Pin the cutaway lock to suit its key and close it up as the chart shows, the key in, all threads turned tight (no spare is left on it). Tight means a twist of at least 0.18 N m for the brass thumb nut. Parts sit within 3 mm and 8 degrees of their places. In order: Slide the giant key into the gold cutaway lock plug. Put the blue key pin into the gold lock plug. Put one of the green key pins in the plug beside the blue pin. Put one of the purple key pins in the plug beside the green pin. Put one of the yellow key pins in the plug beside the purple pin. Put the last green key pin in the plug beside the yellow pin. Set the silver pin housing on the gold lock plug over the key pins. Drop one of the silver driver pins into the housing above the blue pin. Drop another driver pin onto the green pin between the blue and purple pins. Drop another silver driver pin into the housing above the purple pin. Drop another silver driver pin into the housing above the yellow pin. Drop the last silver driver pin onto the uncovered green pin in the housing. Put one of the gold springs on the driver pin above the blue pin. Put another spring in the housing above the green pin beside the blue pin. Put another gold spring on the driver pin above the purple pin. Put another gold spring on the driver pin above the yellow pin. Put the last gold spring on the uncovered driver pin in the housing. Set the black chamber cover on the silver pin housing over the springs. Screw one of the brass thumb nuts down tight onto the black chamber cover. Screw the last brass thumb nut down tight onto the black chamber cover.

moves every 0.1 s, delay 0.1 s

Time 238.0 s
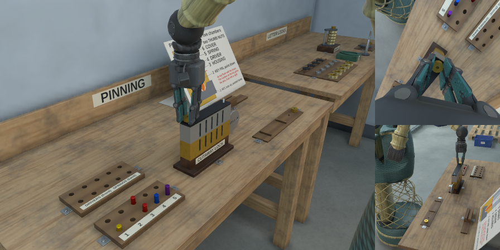C527 R497597452500600500407500538021e550474366

hold
hold
hold
hold
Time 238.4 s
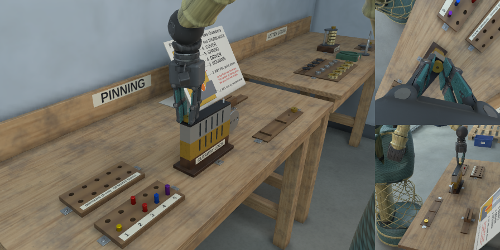C527 R497597452500600500407500537021e550475365

R500500500500500500517
hold
hold
hold
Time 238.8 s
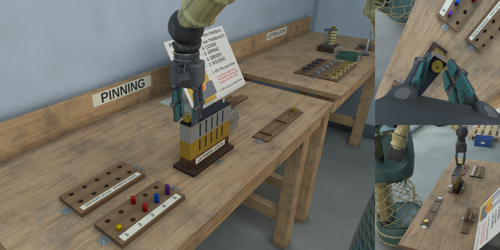C527 R497598452500600500407500537038e550475366

R500494500
R500483500
R503474501500499500508
R507471505500497500500
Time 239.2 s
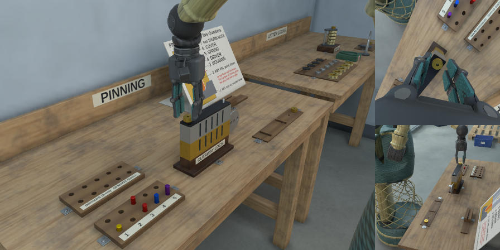C527 R497593452500600500407500537038e551474364

R516476514500493500500
R528487525500487500500
R536497532500483500500
R538504534500481500500
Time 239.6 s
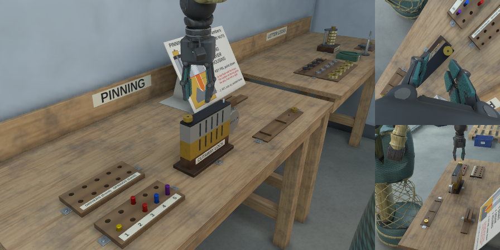C527 R506584460500600500403500522046e560470368

R538508533500481499500e521494534
R537510532500481499500e504500522
R537511532500481500500e492504515
R536511532501482500500e487506514
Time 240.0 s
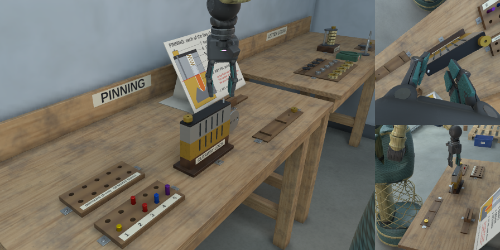C527 R521588473500600500400500497046e569467383

R537512533501482499500e485506517
R537513533500481499500e484507520
R537514532500481499500e484509522
R537514532501482500500e491508526
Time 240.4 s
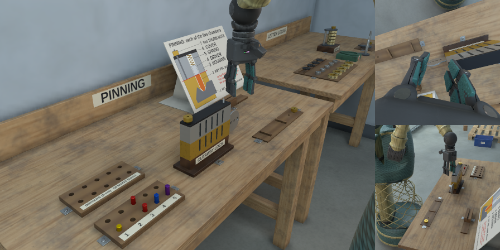C527 R539594490500600499406500465046e564469391

R536514533501482500500e496507530
R537515533501481499500e508505535
R536516532501481499500e514505536
R537515532501481500500e514506536
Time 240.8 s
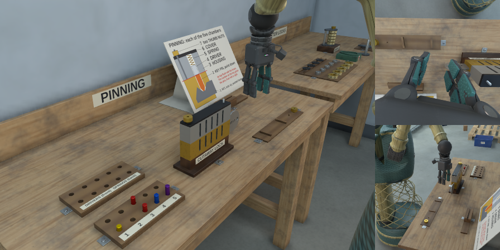C527 R555601505500600500420500440046e564472405

R536514532501482500500e512508536
R536515532501482499500e512509536
R536516532501481499500e513511535
R536516531500481500500e514512536
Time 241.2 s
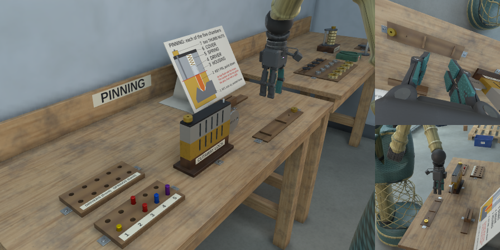C527 R571608519500600500440500420046e571475422

R536516531500482500500e520512536
R536518532501482499500e517514535
R536519531501481499500e518516534
R534519531501481500500e515518534
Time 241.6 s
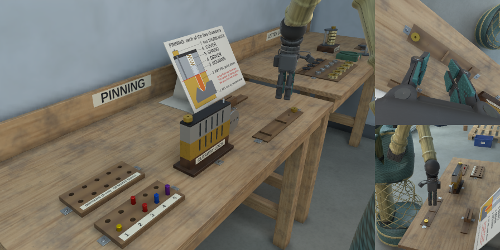C527 R587616533500600499465499406046e579481438

R532520529501483500500e517518533
R529523525501485500500e520518530
R521522518501489500500e509517525
R511519509e496514516
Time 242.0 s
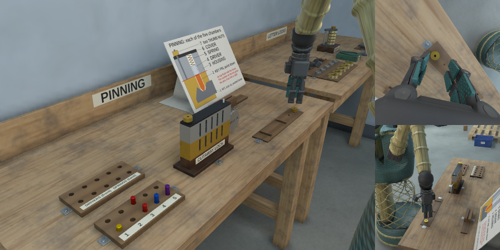C527 R601626546499600499490499401046e587489453

R502512502501499499500
R499504498
hold
hold
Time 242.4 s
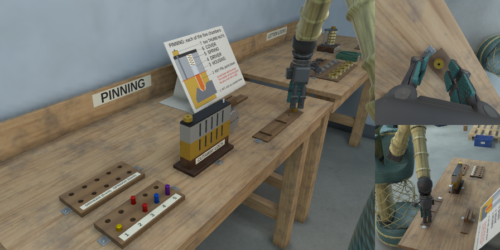C527 R603631548500600500492500400046e586493457

hold
hold
hold
R501503502
